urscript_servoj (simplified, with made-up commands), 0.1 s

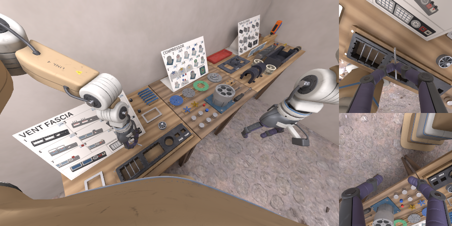R joints 112 51 -103 134 -84 13 77, 293 -302 252, 0 0 -100, -9 100 0, 50, tips 0 -34 146, 0 33 147. L joints 102 21 -123 127 -58 -6 -5, 272 181 137, -3 -4 -100, 97 -26 -2, 0, tips 0 7 145, 0 -7 146. Torso joints 607. Base. Camera 89 5 646, 58 5 -81, 8 -100 0
right: servoj([1.9623, 0.8886, -1.7915, 2.3341, -1.4658, 0.2283, 1.3392])
right: rq_move(154)
right: set_thumb([0.000, -0.034, 0.146])
right: set_index([0.000, 0.033, 0.147])
left: servoj([1.7886, 0.3739, -2.1452, 2.2094, -1.0104, -0.0993, -0.0930])
left: rq_move(255)
left: set_thumb([0.000, 0.007, 0.145])
left: set_index([0.000, -0.007, 0.146])
set_torso([0.607])
set_base([0.000, 0.000, 0.0000])

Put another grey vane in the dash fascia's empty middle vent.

right: servoj([1.9674, 0.8898, -1.7889, 2.3347, -1.4678, 0.2350, 1.3389])
right: set_index([0.000, 0.033, 0.146])
left: servoj([1.7268, 0.2399, -2.1776, 2.1553, -0.9536, -0.1469, -0.3027])
left: set_thumb([0.000, -0.007, 0.138])
left: set_index([0.000, 0.015, 0.134])
set_torso([0.605])
set_base([0.000, 0.000, 0.0005])
